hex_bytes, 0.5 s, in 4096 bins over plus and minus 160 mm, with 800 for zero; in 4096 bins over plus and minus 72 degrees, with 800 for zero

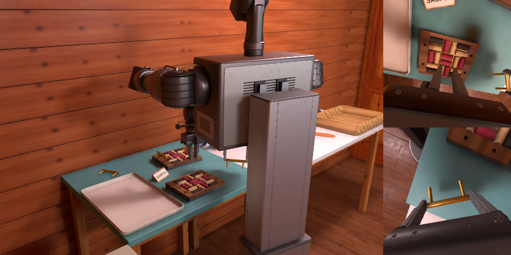R 214 690 1550, -6 97 -22, -97 0 24, 99. L -1 613 1415, 0 100 0, 77 0 64, 24. Base. Camera 766, 0 32 95, 100 1 0

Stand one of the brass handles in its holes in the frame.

8A98F47BC84C66A4682F9800800800800800800C8C800800800
